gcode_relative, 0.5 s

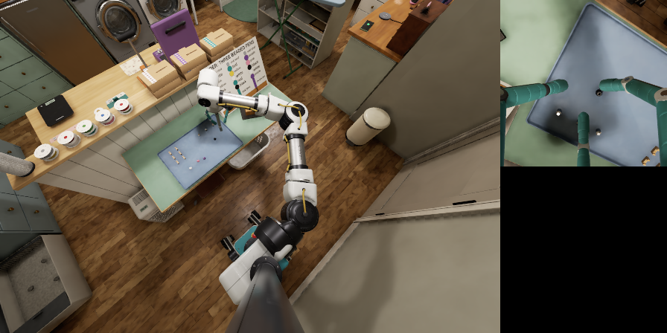R 661 -292 138, 0 -1 -100, -2 100 -1, 46, tips 0 -29 200, 25 15 200, -26 15 199. Base. Camera 130 -46 951, 27 -23 -93, -66 -75 0

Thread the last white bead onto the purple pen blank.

G91 G1 X-16.4 Y113.0 Z-37.2 A0.0 B0.0 C0.0 S45.6
